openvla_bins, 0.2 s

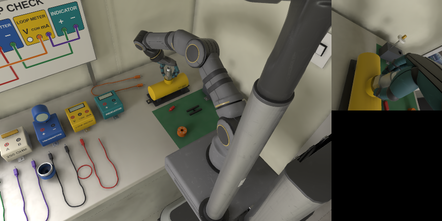R 15 -169 1128, -1 64 77, 100 3 -1, 30, tips 12 17 105, 18 59 105, 3 59 106. Base. Camera 882, 0 -64 -77

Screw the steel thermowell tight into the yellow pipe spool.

128 128 128 129 92 86 108 128 126 128 129 130 128 128 129 128 128 128 128
